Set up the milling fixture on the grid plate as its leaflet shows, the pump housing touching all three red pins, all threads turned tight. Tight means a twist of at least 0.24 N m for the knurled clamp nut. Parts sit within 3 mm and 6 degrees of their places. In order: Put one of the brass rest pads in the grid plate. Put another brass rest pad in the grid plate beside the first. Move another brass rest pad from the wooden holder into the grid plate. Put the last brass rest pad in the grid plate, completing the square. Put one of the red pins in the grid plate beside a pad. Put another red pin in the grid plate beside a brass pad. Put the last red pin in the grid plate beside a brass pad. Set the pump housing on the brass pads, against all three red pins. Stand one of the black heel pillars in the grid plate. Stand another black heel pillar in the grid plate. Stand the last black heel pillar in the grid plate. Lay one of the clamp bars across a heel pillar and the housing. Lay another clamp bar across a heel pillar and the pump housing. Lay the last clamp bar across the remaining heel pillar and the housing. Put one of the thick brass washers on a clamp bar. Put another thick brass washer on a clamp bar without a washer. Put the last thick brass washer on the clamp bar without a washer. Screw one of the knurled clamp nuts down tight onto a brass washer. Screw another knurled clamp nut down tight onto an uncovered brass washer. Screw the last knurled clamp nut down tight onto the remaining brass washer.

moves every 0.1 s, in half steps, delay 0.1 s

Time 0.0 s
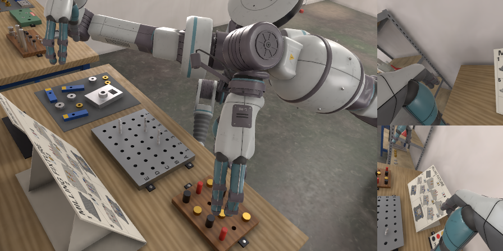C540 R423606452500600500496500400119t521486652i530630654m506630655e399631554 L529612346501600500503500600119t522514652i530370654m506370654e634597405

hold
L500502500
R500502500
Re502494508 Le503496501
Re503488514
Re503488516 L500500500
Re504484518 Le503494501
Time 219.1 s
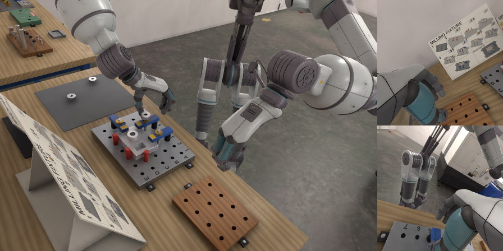C540 R488663462506600502593493535055t527515654i534590655m509591654e402542512 L542632381501600500574499568028t522466653i534418655m509418654e662610441

R525498459t492511499
R504498454t489505499
R485500456t487497500
R467504469t489491501
R459504484t492486502
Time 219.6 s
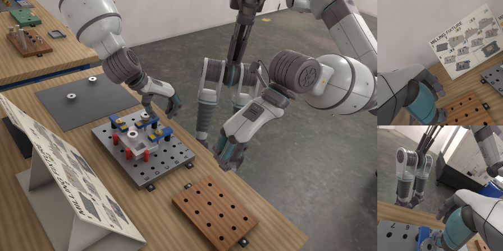C540 R492662454506600502593493535031t523539651i534590655m509591654e405541503 L543632380501600500573499568028t522466653i534418655m509418654e662610441

R459504507t497484502
R468502522t502488502
R485500519t505493501
Rt506497501
R502500499t506500500
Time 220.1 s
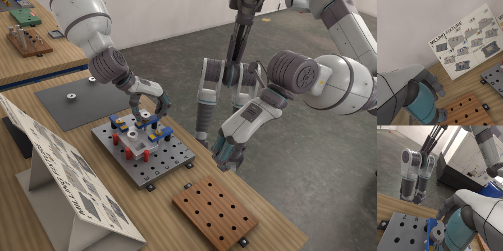C540 R483663455507600502593493535050t516520653i534590655m509591654e402543510 L542632381501600500574499568028t522466653i534418655m509418654e662610441

Rt505503500
Rt504504500
Rt502505500
R499500512t502506500
R500500527t501506500e494502521
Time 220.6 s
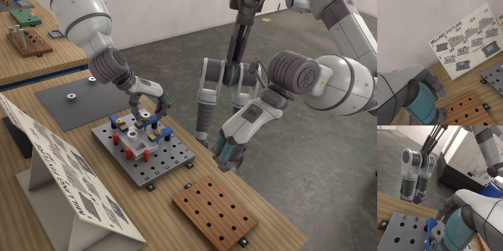C540 R483663455507600502593493536050t522520654i534590655m509591654e402543510 L542633380501600500574499568028t522466653i534418655m509418654e662610441

R509500536t501507500
R526500534t501509499
R537500522
R546498502t499511499
R541498480t496508499
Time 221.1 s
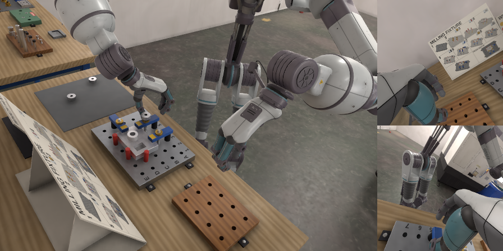C540 R487663462506600502593493535047t525523654i534590655m509591654e401543513 L542633381501600500574499568028t522466653i534418655m509418654e662610441

R529500464t494505499
R512500456t492501499
R492502455t492495500
R474502464t494492501
R459502480t497489501
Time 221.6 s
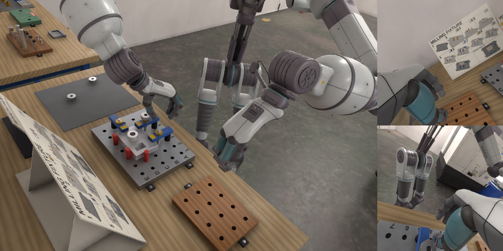C540 R493663454506600502593493535034t521536651i534590655m509591654e406541502 L543633380501600500573499568028t522466653i534418655m509418654e662609441

R457502499t500489502
R461502517t502492501
R474500533t504495501
R490500543t505498500e485506543
R508500540t505501500
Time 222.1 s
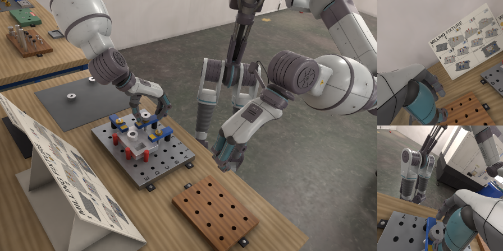C540 R483663455507600502593493536049t517521653i534590655m509591654e402544510 L542633380501600500574499568028t522466653i534418655m509418654e662610441

R526500532t504504500
R537498517t502505500
R545498501t501508500
R542498482t497509499
R532500465t494508499
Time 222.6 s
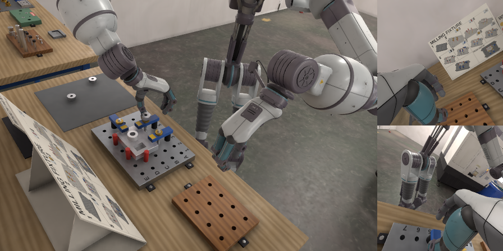C540 R489663462506600502593493535050t527520654i534590655m509591654e402543511 L542632381501600500574499568028t522466653i534418655m509418654e662610441

R513500454t490506499
R493500450t487500500
R473504458t488493501
R459506475t492488502
R454504498t497487502
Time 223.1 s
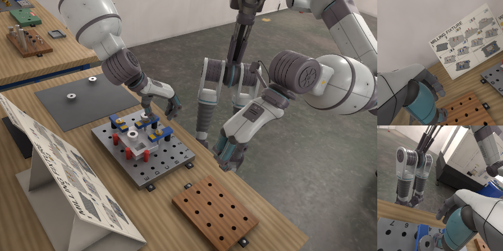C540 R491663453506600502593493535034t519536651i534590655m509591654e405541502 L543633380501600500573499568028t522466653i534418655m509418654e662610441

R460500517t500491501
R475500532t502495500
R492500539t504498500
R509500538t505500500
R526500532t505504500e500498504
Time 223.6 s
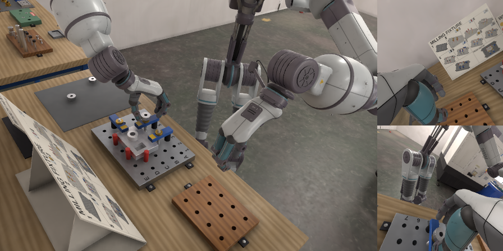C540 R483663457507600502593493535051t516518653i534590655m509591654e401545513 L542632381501600500574499568028t522466653i534418655m509418654e662610441

R538500519t504508500e506484481
R546498502t501511499e517482456
R543498484t498515499
R534498464t493513499
R517498452t490514499
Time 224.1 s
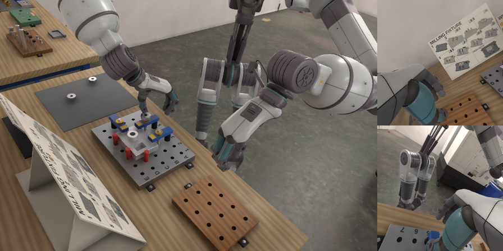C540 R490663461506600503594493535052t532517654i534590655m509591654e403543509 L542632381501600500574499568028t522466653i534418655m509418654e662610441

R498500445t484506499
R476504454t485495500
R459506475t490491501
R455504499t495490501
R462500518t498492501
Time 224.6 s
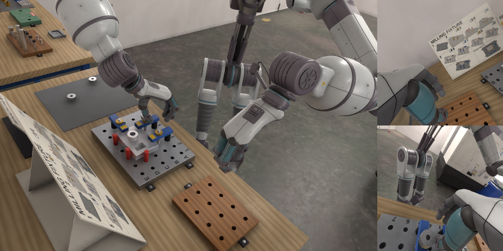C540 R489663451506600502593493535037t517533652i534590655m509591654e405542503 L543633380501600500573499568028t522466653i534418655m509418654e662610441

R470498521499500503500t505499501i500496500m500497500
R475500508497500508500t508501501i500495500m500496500
R482500495496500511500i500495500m500496500
Ri500495500m500496500
Ri500495500m500496500
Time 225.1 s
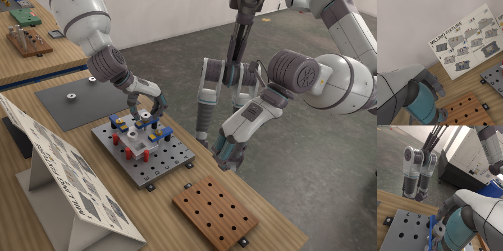C540 R480663454503600500593497536039t520527653i534586655m509587654e402543511 L542632381501600500574499568028t522466653i534418655m509418654e662610441

Ri500495500m500496500
Ri500495500m500496500
R498500501i499500500m500496500
Ri500501500m500496501
Rt501503499i500498499m500501500
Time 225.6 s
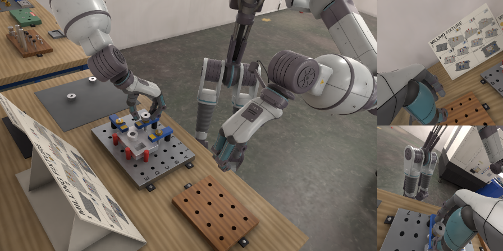C540 R480663454502600500593498536033t521527653i534581655m509582654e402543511 L542632380501600500574499568028t522466653i534418655m509418654e662610441

R500502500500510500500t501510498i500493498m500497498
R500502500500528500500t502520496i498488497m500492496
R499500503500542500500t503528492i497484496m499487495
R498498501500546500500t503527492i497484495m499487495
R498498501500548500500t505527492i498483495m499485495
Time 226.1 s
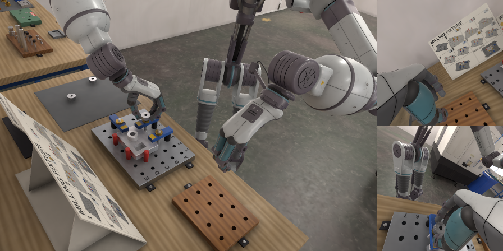C540 R480663454502600500598498518024t520535652i534578654m509580654e400545518 L542633380501600500574499568028t522466653i534418655m509418654e662610441

R499498498498548501500e483540579
R499500498497546499500t509527491m500484494
R500500500499540498500i496485495e488586595
R502500499499538498500
R502500499500542500500
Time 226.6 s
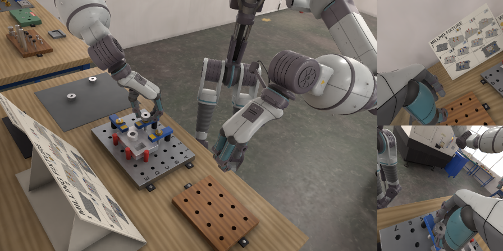C540 R480663454502600500598498478022t516535652i535576654m510580654e396558538 L542632380501600500574499568028t522466653i534418655m509418654e662609441

R500500500498546501500t512528491m498484493e515612599
R500500500498548501500
R502500499498548501500
R499500498500550500500t514528491
R497500499500550500500
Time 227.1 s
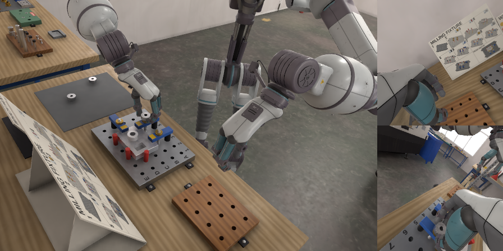C540 R481664455501600499581498442022t514535652i534576654m508580654e399582560 L542632380501600500574499568028t522466653i534418655m509418654e662609441

R497500499498550501500t516528491
R496500495498548501500
R493500495498532501500
R490500494498514501500t501523492i498490496m500481492
Rt493518493m500484494
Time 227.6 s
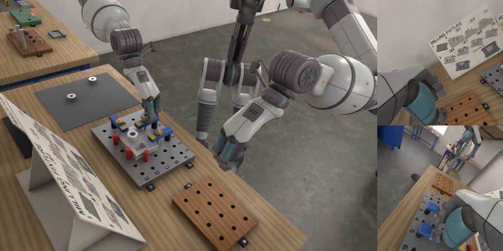C540 R482664455502600499553498415012t532544651i533572653m508582654e405596572 L543632381501600500573499568028t522466653i534418655m509418654e662609441

hold
Rt495514495i498493497m499487495
Rt498505498i499497499m500495498
Rt500499500i499500500m500499500
Ri500501500m500500499
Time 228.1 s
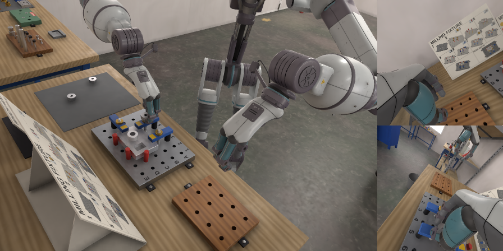C540 R482663455501600498551497414013t533543651i534572653m509582655e406597573 L543632380501600500574499568028t522466653i534418655m509418654e662609441

Rt499500500m500501500
Rt498500500i500499499
Rt497498500i499500499m500502500
Rt493492501i499506500m500506500
Rt488484502i499514500m500509500
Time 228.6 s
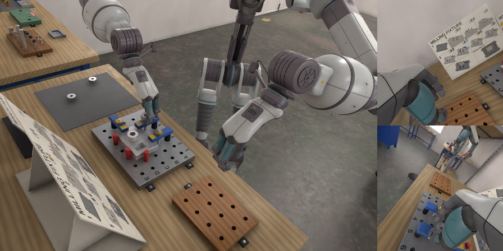C540 R481663455501600498551497414020t535540651i535577654m509584655e406597573 L542633380501600500574499568028t522466653i534418655m509418654e662609441

Rt485483502i499516500m500506500
Rt489488501m500502500
Rt497498501i500502501m500499500
Rt501502500
hold
